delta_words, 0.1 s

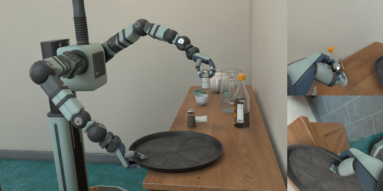R -29 489 1046, 99 11 7, -10 99 -1, 0, tips 13 37 102, 18 47 105, 3 47 105, -11 48 102. L 257 260 1382, -7 86 -50, -96 7 26, 28, tips 14 -19 104, 19 -57 106, 3 -61 105, -11 -54 102. Camera 1295, -2 23 97, 100 8 0

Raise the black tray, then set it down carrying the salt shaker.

R up 10 away 2 tipaway 0 open 1t506532478i498475486m501486492r501493497 L left 19 up 14 near 10 tipaway 0 close 15t501483496i499512497m500503499r500502499
